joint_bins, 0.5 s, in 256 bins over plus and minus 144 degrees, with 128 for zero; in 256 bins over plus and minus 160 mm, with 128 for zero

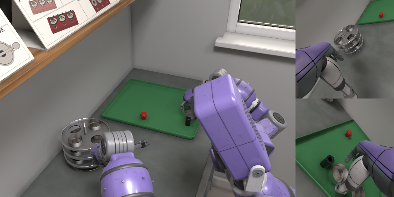R joints 147 144 -81 112 89 -81 -26, 164 -604 57, -3 -14 -99, 98 -18 0, 42, tips 15 7 124, 15 86 126, 7 43 74, -10 40 66. L joints 140 18 -71 89 95 -77 16, 506 -84 226, 0 0 -100, -51 86 -1, 65, tips 15 8 124, 15 -100 126, 6 -44 74, -10 -40 66. Torso joints 304. Base. Camera 411 592 952, -3 -82 -57, -100 4 0

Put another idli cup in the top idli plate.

129 129 126 128 127 129 127 44 128 135 128 128 121 128 128 128 128 128 128 128 128 128 128 128 128 128 128 173 128 128 128 128 128 128 128 128 128 128 128 128 128 128 128 128
